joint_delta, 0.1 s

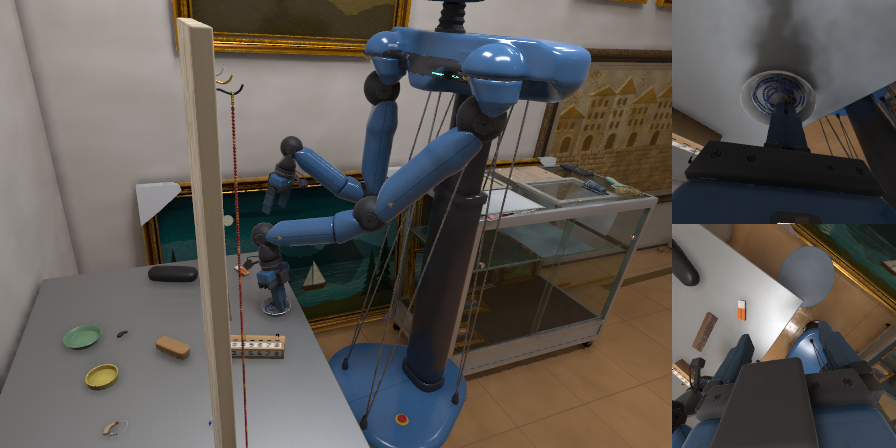R joints 26 -6 132 0 -112 27, 381 -361 200, 23 -10 -97, -78 -61 -12, 94. L joints -37 34 43 -8 -93 154, 475 -44 21, -14 27 -95, -90 -44 0, 3. Torso joints 700. Camera 862 958 823, -44 -79 -44, -89 46 6

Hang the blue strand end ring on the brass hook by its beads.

R500500501500499500500 L499493517499490500503
